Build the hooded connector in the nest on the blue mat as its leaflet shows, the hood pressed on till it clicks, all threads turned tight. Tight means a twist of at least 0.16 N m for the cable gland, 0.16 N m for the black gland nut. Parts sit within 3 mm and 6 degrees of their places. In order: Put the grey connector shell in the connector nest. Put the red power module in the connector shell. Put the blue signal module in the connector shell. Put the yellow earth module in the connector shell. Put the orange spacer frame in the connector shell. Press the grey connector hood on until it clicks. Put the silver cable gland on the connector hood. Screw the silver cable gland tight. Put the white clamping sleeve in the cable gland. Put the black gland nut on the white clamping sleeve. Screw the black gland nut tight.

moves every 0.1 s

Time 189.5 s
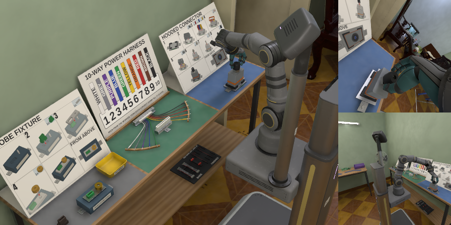C539 R574805718500600500570501571038t513513605i518564606m503564605e597736633

R500500499500440500500
R500500499500443500500
R500499500500446501500
R500499501500450501500
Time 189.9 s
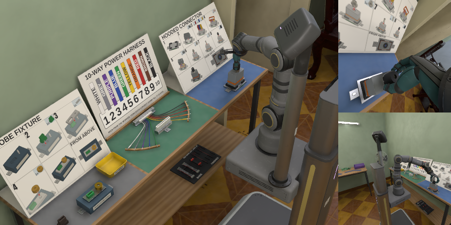C539 R574805717501600499506501600038t513514605i518564606m503564605e604734623

R501499501500452501500
R501499501500454501500
R500499501500453501500
R499499501500452501500
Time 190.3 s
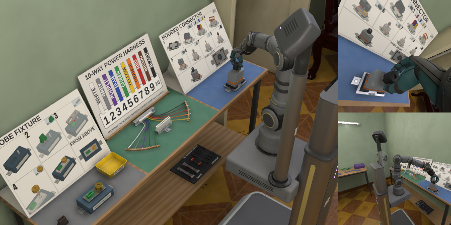C539 R575805717501600499450502587038t513514605i518564606m503564605e606734624

R499499501501447501500
R500499502501443501500
R500499502500439501500
R499500501500438501500
